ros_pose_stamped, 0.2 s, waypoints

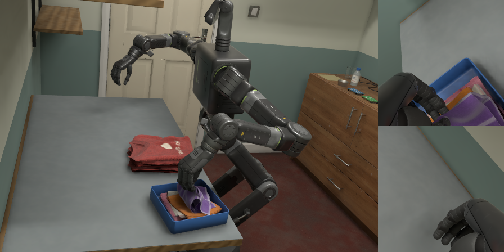R 392 -298 144, 4 3 -100, 88 47 5, 20, tips 15 29 124, 21 64 125, 4 64 125, -12 65 122, -27 66 110. L 245 558 98, -13 -3 -99, -97 -18 13, 0, tips 15 -43 122, 20 -58 125, 4 -57 125, -13 -53 122, -27 -55 110. Base. Camera 602 1612 784, -27 -88 -40, -96 24 13
right_pose: {position: {x: 0.3920, y: -0.2984, z: 0.1443}, orientation: {x: 0.515, y: 0.857, z: 0.024, w: 0.011}}
right_gripper: {position: 0.0200}
right_thumb: {thumb_x: 0.0150, thumb_y: 0.0293, thumb_z: 0.1242}
right_index: {index_x: 0.0205, index_y: 0.0645, index_z: 0.1252}
right_middle: {middle_x: 0.0038, middle_y: 0.0642, middle_z: 0.1254}
right_ring: {ring_x: -0.0123, ring_y: 0.0650, ring_z: 0.1216}
right_little: {little_x: -0.0271, little_y: 0.0664, little_z: 0.1096}
left_pose: {position: {x: 0.2455, y: 0.5576, z: 0.0985}, orientation: {x: 0.768, y: -0.638, z: -0.040, w: 0.051}}
left_gripper: {position: 0.0000}
left_thumb: {thumb_x: 0.0152, thumb_y: -0.0429, thumb_z: 0.1216}
left_index: {index_x: 0.0200, index_y: -0.0578, index_z: 0.1251}
left_middle: {middle_x: 0.0042, middle_y: -0.0575, middle_z: 0.1245}
left_ring: {ring_x: -0.0130, ring_y: -0.0530, ring_z: 0.1218}
left_little: {little_x: -0.0272, little_y: -0.0545, little_z: 0.1096}
base: {forward: 0.0000, left: 0.0000, turn_left: 0.000}

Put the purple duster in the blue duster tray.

right_pose: {position: {x: 0.3918, y: -0.2984, z: 0.1444}, orientation: {x: 0.515, y: 0.857, z: 0.024, w: 0.011}}
right_gripper: {position: 0.0201}
right_thumb: {thumb_x: 0.0152, thumb_y: 0.0285, thumb_z: 0.1241}
right_index: {index_x: 0.0206, index_y: 0.0648, index_z: 0.1250}
right_middle: {middle_x: 0.0038, middle_y: 0.0643, middle_z: 0.1253}
right_ring: {ring_x: -0.0123, ring_y: 0.0652, ring_z: 0.1216}
right_little: {little_x: -0.0272, little_y: 0.0666, little_z: 0.1096}
left_pose: {position: {x: 0.2561, y: 0.5603, z: 0.0869}, orientation: {x: 0.767, y: -0.637, z: -0.045, w: 0.058}}
left_thumb: {thumb_x: 0.0173, thumb_y: -0.0588, thumb_z: 0.1145}
left_index: {index_x: 0.0202, index_y: -0.0454, index_z: 0.1205}
left_middle: {middle_x: 0.0044, middle_y: -0.0526, middle_z: 0.1224}
left_ring: {ring_x: -0.0130, ring_y: -0.0527, ring_z: 0.1217}
left_little: {little_x: -0.0271, little_y: -0.0545, little_z: 0.1096}
